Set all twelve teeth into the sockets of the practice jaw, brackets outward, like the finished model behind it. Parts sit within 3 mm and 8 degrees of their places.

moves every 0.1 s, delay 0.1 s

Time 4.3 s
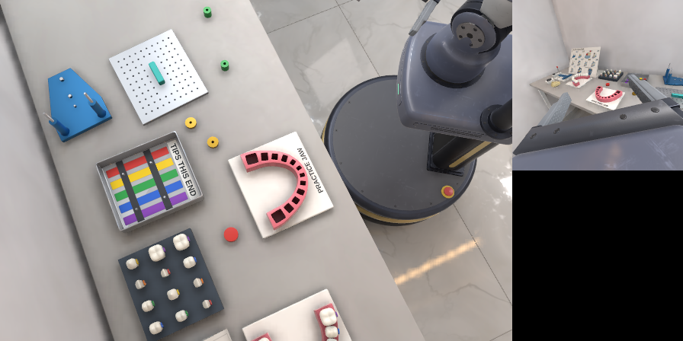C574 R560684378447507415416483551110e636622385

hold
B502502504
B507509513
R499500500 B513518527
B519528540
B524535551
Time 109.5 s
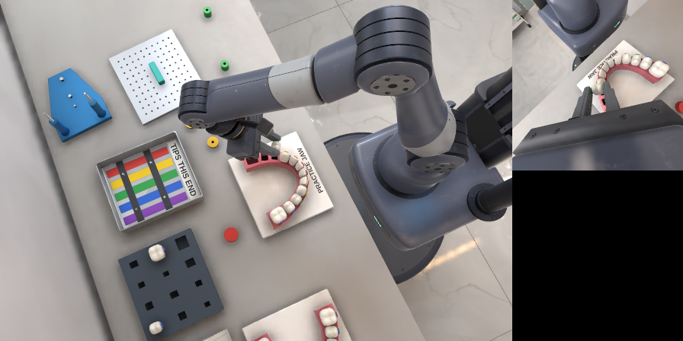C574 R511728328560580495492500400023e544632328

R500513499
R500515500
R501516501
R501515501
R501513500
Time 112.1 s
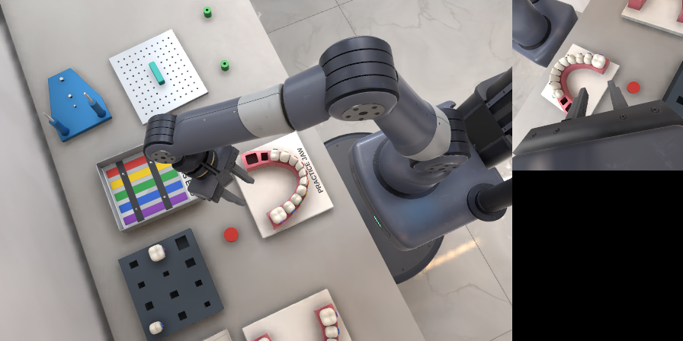C574 R491727297555580475459500409039e532640320

R464498445499519500500
R464499445500519500500
R464501446500518500500
R464502446499518500500
R463503446499519500500
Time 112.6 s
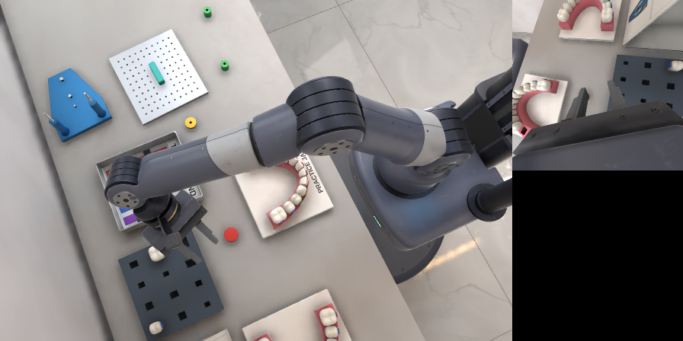C574 R471727267544579458431501428039e522652310

R464504447499519501500
R465506449499518501500
R469507455499516500500
R474508464499513500500
R479508471500510501500
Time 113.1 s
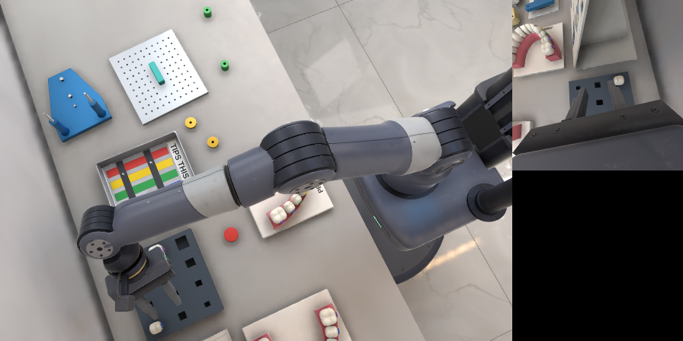C574 R454730241531579447413501451039e514666300

R485509480500508501500
R492509489
R496508495499502500500
R498505498
R500502501
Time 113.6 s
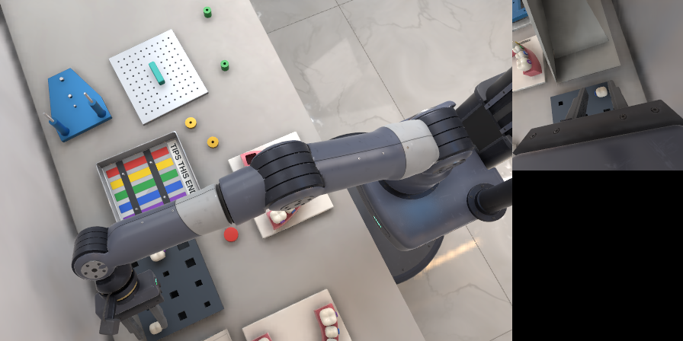C574 R450735235526579444409501458039e512673297

R501500501
hold
hold
R501506501
R501512501
R501515501
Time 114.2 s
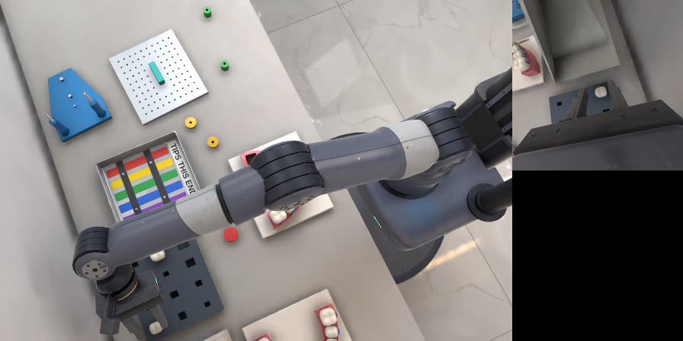C574 R450737235526579444409500458039e511674297

R501515501
R501514501
R501510501
R501505501
R501502501
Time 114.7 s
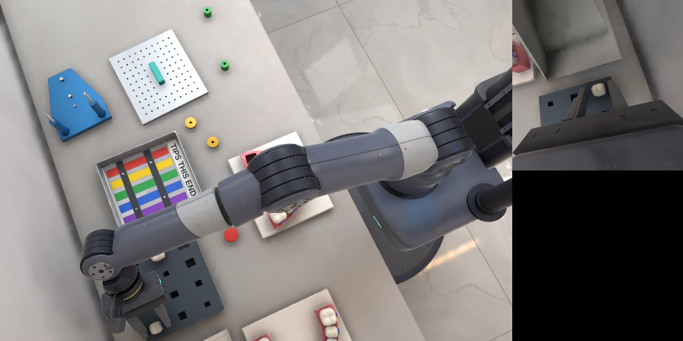C574 R450744235526579444409500458039e511676297

hold
hold
R501499501500500500461
hold
hold
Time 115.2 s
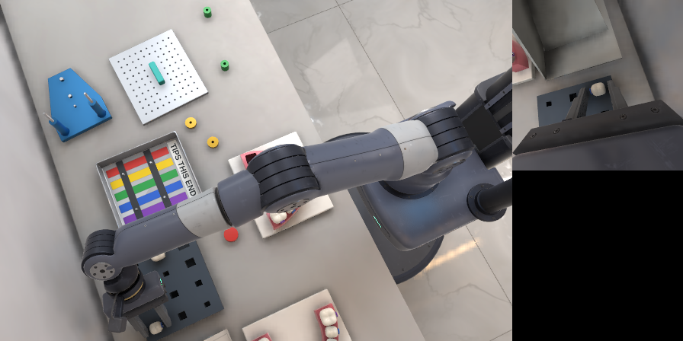C574 R450745235526579444409500458030e511676297

hold
hold
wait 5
R501488501
R502477502
R504466507500498501500
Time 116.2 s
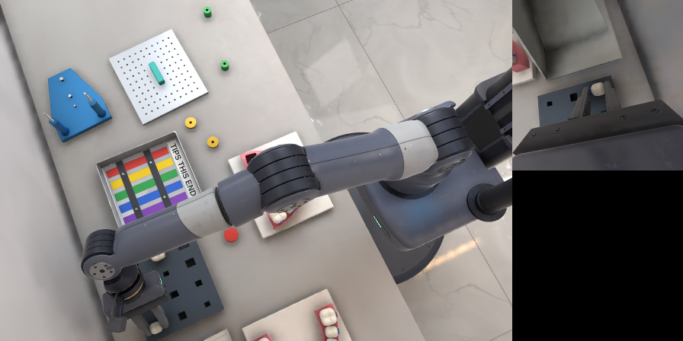C574 R450741235526579444409500458026e512673297

R509463515500495500500
R520468530500488500500
R530477546500482500500
R534484553500480500500
R535489556500478500500
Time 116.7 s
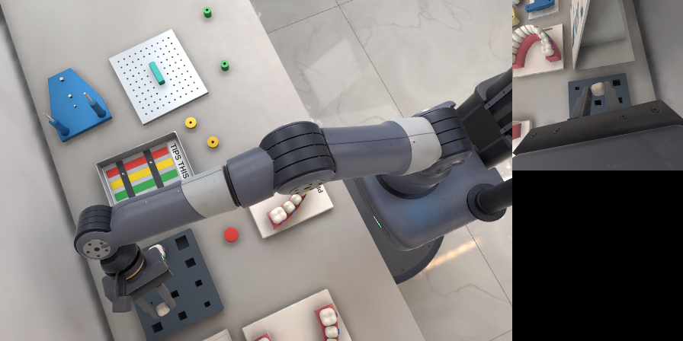C574 R460726250536579450419499441026e518658306

R535493556501478499500
R535494557501478499500
R535496557500477500500
R536497558500477500500
R535499558501478500500
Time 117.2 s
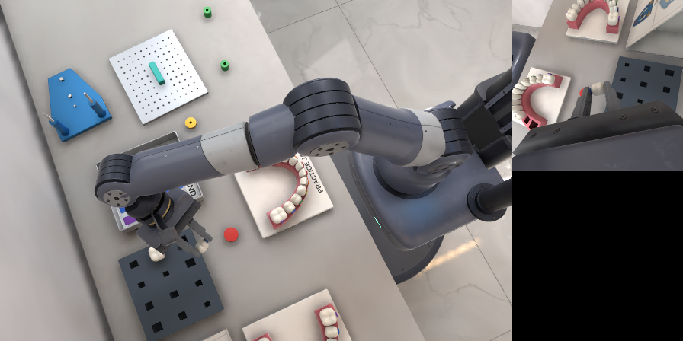C574 R478723281553579469450499414026e526646315

R534500558501478500500
R534501558500477500500
R533502556500478499500
R530503552501480499500
R526504545501483500500
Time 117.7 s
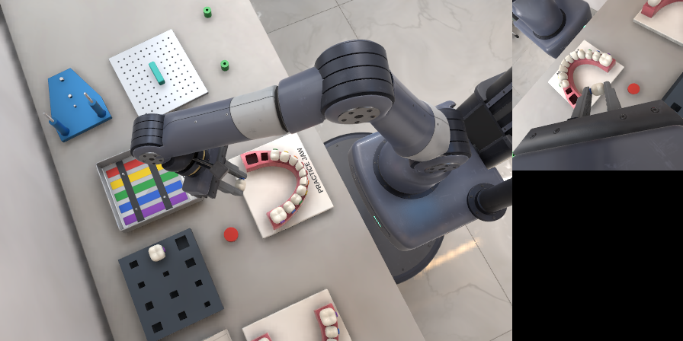C574 R496723311561579492487499401026e536638323

R521504536501486500500
R516504527500489500500
R510506519500492500500
R507506513500495500500
R503504506
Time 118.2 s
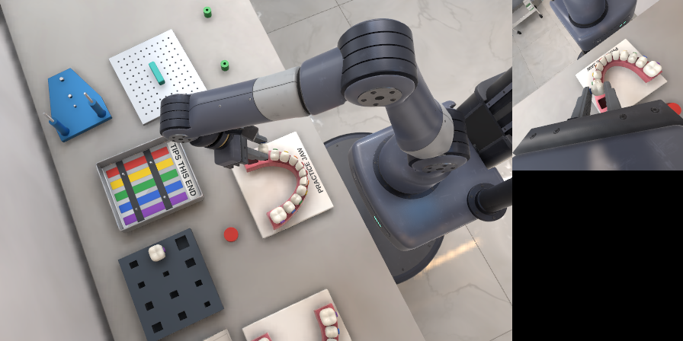C574 R505726327561579505509500400026e540635326

R501503502
hold
hold
R501500500
hold
hold
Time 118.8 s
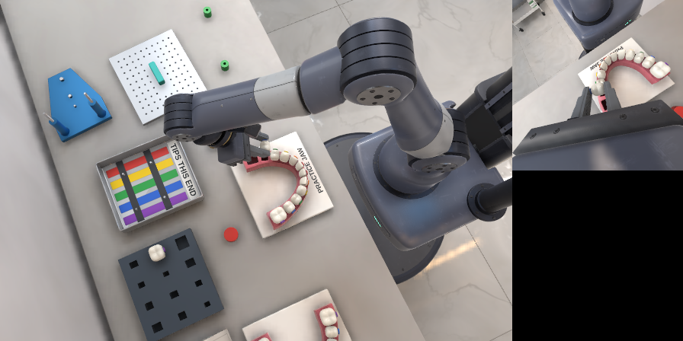C574 R505727328561579506509500400026e540635326

hold
hold
hold
R500500500
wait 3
R501504500500499500500
R501509500
R500513501
R500515501
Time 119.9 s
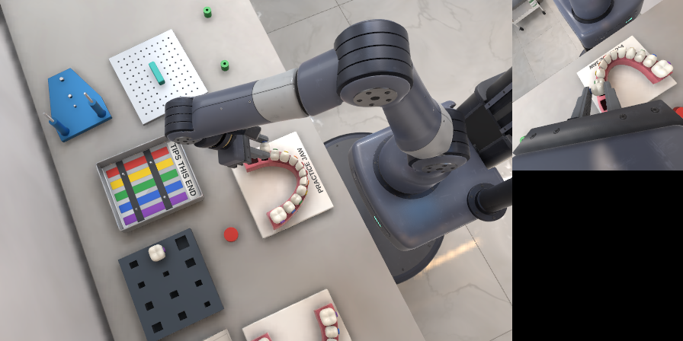C574 R505731328561579506510500401026e538636326

R501516500
R501515500
R501513500500500501500
R501511500
R500509500
